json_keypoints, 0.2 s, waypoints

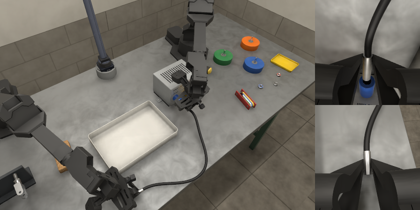R 619 -141 13, 10 51 -86, 99 3 13, 10. L 428 199 56, -20 6 -98, 12 -99 -8, 14. Camera 887 -223 794, -55 33 -76, 50 87 1
{"right": {"points": [607.6, -202.1, 115.5, 604.4, -141.6, 10.7, 634.5, -140.9, 14.7]}, "left": {"points": [451.7, 192.5, 173.0, 430.3, 182.5, 54.1, 426.1, 216.0, 56.9]}}

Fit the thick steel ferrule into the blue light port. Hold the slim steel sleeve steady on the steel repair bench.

{"right": {"points": [607.5, -202.1, 115.5, 609.3, -141.6, 11.4, 629.4, -141.0, 14.0]}, "left": {"points": [449.2, 191.2, 173.4, 427.2, 186.3, 55.0, 424.3, 209.8, 56.9]}}
